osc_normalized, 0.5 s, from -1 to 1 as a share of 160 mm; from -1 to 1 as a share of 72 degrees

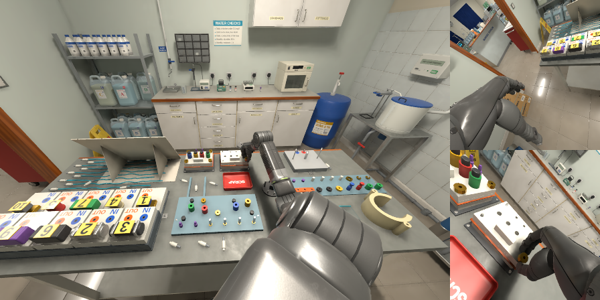R 392 -635 76, -1 -1 -100, 87 -49 0, 22, tips 15 28 124, 24 65 125, 6 66 125, -10 41 58, -22 40 53. L 259 522 486, 0 0 -100, -100 0 0, 96, tips 15 12 123, 21 -106 124, 4 -106 125, -13 -107 122, -28 -104 102. Base. Head -48 38. Camera 47 -64 640, 53 -59 -61, -75 -67 0

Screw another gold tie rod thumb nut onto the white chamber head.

[0.000, 0.000, 0.000, 0.002, 0.001, 0.754, 0.69, 0.003, 0.014, 0.000, 0.000, -0.020, 0.000, 0.000, -0.016, 0.004, 0.001, 0.000, 0.038, 0.000, -0.010, 0.028, 0.000, -0.003, 0.001, 0.000, 0.000, 0.000, -1.00, 0.000, 0.000, 0.000, 0.000, 0.000, 0.000, 0.000, 0.000, 0.000, 0.000, 0.000, 0.000, 0.000, 0.000, 0.000, 0.000, 0.000, 0.000, 0.000, 0.000]
